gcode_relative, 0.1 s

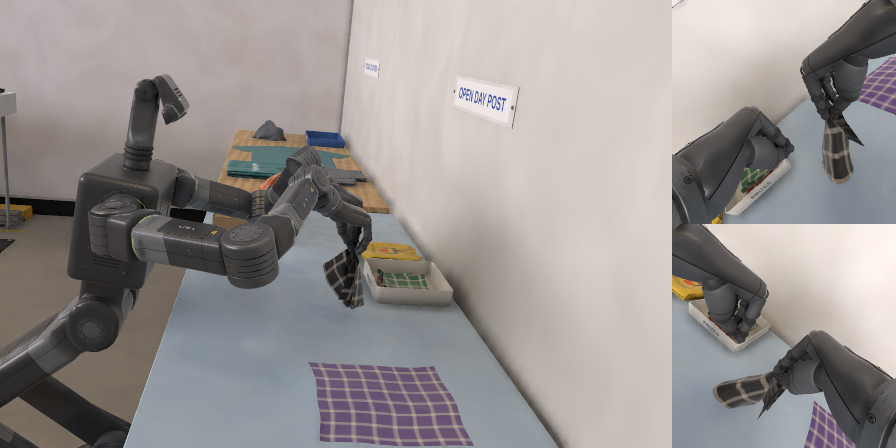R 568 -44 212, 17 20 -96, 93 28 23, 0, tips 14 41 124, 22 50 125, 4 51 126, -13 47 122, -27 49 109. L 568 52 212, 18 -20 -96, -94 26 -23, 0, tips 11 -46 123, 21 -46 124, 4 -52 127, -13 -50 121, -28 -52 109. Base. Camera 352 -1455 674, 11 95 -28, 99 -9 10

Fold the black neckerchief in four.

T1 G91 G1 X0.0 Y0.0 Z0.0 A0.0 B0.0 C0.0 S0.2
T2 M100 (thumb) -0.1 2.9 -0.3
